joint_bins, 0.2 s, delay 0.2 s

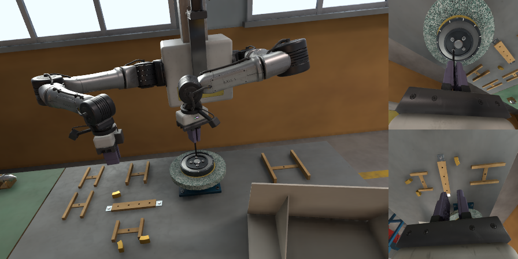R joints 105 67 -102 116 96 -89 -42, 450 -350 181, 0 0 -100, -100 0 0, 19. L joints 106 6 -100 102 106 -79 -64, 412 -80 191, -3 -1 -100, 40 -92 0, 5. Torso joints 280. Base. Camera 1127 -141 627, -87 8 -49, 14 99 -9

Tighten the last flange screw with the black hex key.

128 128 128 128 128 128 128 51 137 126 120 129 133 138 215 0 128 128 128 128
